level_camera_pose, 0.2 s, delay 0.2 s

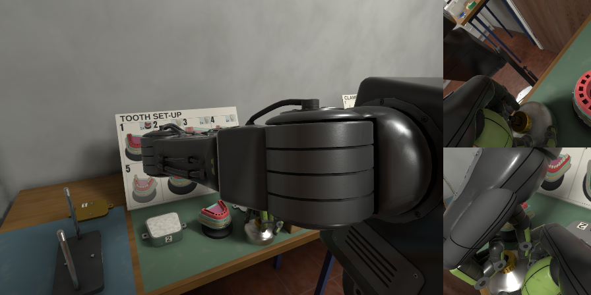R 127 456 505, -38 62 -69, -88 0 48, 45, tips 17 5 124, 17 88 126, 6 44 67, -10 41 59, -21 40 54. L 122 432 495, 0 100 0, -8 0 100, 26, tips 15 -19 124, 15 -75 126, 7 -43 74, -10 -40 66, -22 -39 59. Base. Camera 482, 2 41 91, 100 -4 0
R532614376462562431412500548045t500500500i500500500m500500500r500500500l500500500 L531608374500600500492500600026t500500500i500500500m500500500r500500500l500500500 B500500500

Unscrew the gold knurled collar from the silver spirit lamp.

R532615376462562431412500548031t495508500i500493500m500500501 L531608374500600500491500600017t500495500i500507500m499500499
